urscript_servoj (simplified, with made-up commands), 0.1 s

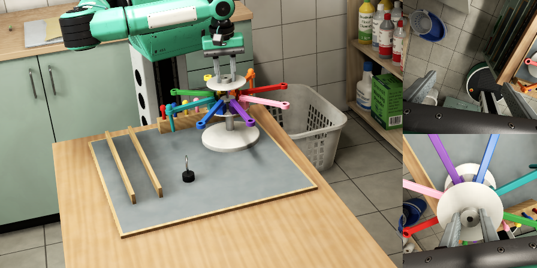R joints 101 26 -91 101 -80 92 -81, 552 -56 1062, 1 0 -100, -40 -91 -1, 31. L joints 131 52 -108 91 -65 104 -142, 569 348 1238, 0 0 -100, 0 -100 0, 110. Torso joints 626. Base. Camera 2109 -820 1794, -81 35 -46, 44 89 -9
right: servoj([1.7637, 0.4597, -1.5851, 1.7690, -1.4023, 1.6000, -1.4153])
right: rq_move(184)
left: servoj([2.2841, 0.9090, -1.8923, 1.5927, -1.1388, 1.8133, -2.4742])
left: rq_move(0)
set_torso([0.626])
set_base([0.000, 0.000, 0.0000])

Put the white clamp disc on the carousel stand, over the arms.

right: servoj([1.7571, 0.4615, -1.5841, 1.7713, -1.4021, 1.5935, -1.4146])
right: rq_move(255)
set_base([0.000, 0.000, 0.0004])
